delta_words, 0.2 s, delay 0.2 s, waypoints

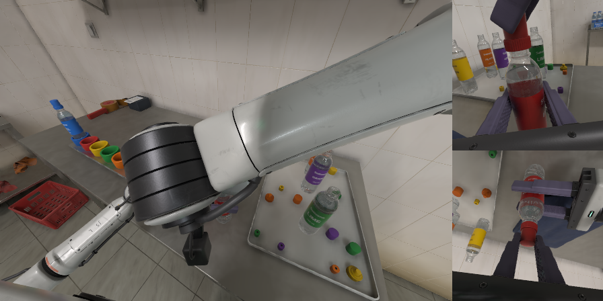R -9 281 247, 12 75 65, -98 0 18, 26. L 20 397 248, 99 17 2, 2 0 -100, 50. Base. Head 14 40. Camera 506, 0 64 77, 100 0 0

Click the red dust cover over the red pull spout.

R up 1 tipnear 2 close 11 L right 0 tipaway 0 close 5 B500500500 E501500
